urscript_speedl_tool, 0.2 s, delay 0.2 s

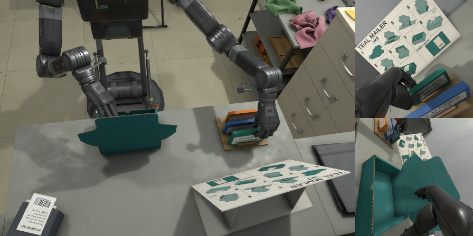R -184 858 498, -5 89 -46, 83 -22 -51, 96, tips 15 -12 123, 21 106 124, 4 106 125, -13 107 122, -27 101 104. L 394 912 500, 1 100 -5, -17 5 98, 9, tips 15 -33 125, 21 -58 125, 4 -58 126, -12 -57 122, -28 -57 110. Base. Camera 1800, 8 86 51, 100 -9 0

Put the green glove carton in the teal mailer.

speedl(in_tool([0.030, 0.013, -0.054, 0.32, 0.19, 0.62]), a=5) # right
rq_move(0) # right
set_thumb([0.000, 0.000, 0.000]) # right
set_index([0.000, 0.000, 0.000]) # right
set_middle([0.000, 0.000, 0.000]) # right
set_ring([0.000, 0.000, 0.000]) # right
set_little([0.000, 0.000, 0.000]) # right
speedl(in_tool([0.004, -0.013, -0.168, -0.02, -0.01, -0.02]), a=5) # left
rq_move(255) # left
set_thumb([0.000, 0.000, 0.000]) # left
set_index([0.000, 0.000, 0.000]) # left
set_middle([0.000, 0.000, 0.000]) # left
set_ring([0.000, 0.000, 0.000]) # left
set_little([0.000, 0.000, 0.000]) # left
set_base([0.000, 0.000, 0.00])
